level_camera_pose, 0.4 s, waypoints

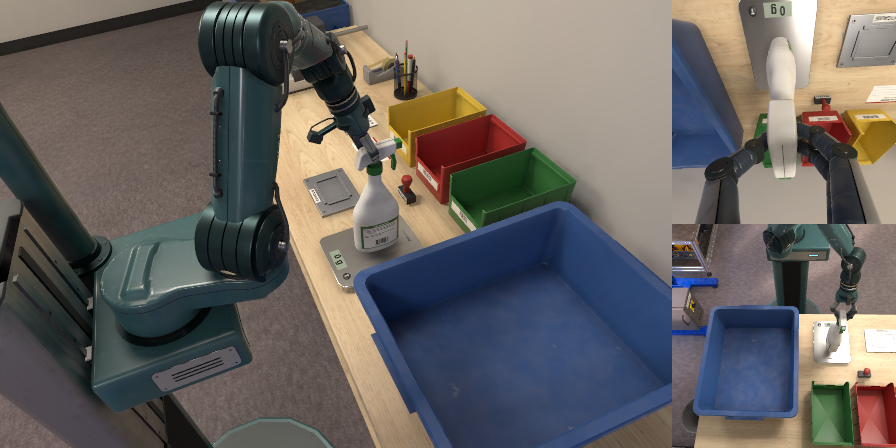R 15 538 745, 32 94 11, -35 0 94, 18, tips 0 -17 122, 10 15 123, -10 15 123. Camera 821, -7 70 71, 100 10 0
R504634436532594511465500594018t500500500i500500500m500500500

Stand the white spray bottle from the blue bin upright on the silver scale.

R504637436531594512465500594003t500524488i500481492m500481492
